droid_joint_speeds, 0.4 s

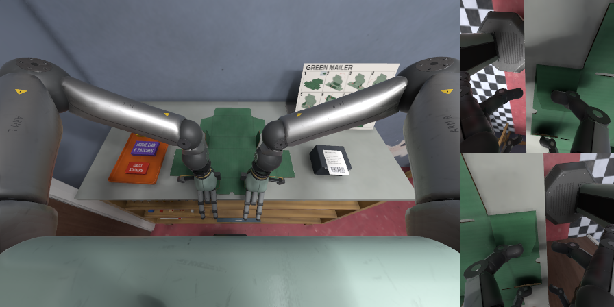R joints 95 27 -120 125 -56 -8 4, 345 -76 845, -8 13 -99, -100 1 9, 42, tips 0 -31 129, 23 103 129, 0 29 131, -23 103 129. L joints 94 25 -119 123 -58 -8 3, 350 72 842, -8 -11 -99, 100 -1 -8, 41, tips 0 30 128, 23 -102 129, 0 -29 131, -23 -103 129. Torso joints 752. Base. Head 0 57. Camera 125 0 1465, 54 0 -84, 0 -100 0

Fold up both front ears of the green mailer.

[-0.03, 0.00, 0.00, -0.01, 0.01, -0.05, 0.03, 0.66, 0.000, 0.000, 0.000, 0.000, 0.000, 0.000, 0.000, 0.000, 0.000, 0.000, 0.000, 0.000, -0.03, -0.02, 0.01, -0.03, -0.01, 0.00, 0.05, 0.67, 0.000, 0.003, -0.002, 0.000, 0.000, 0.000, 0.000, 0.000, 0.000, 0.000, 0.000, 0.000, 0.001, 0.000, 0.000, 0.000, 0.00, 0.00]
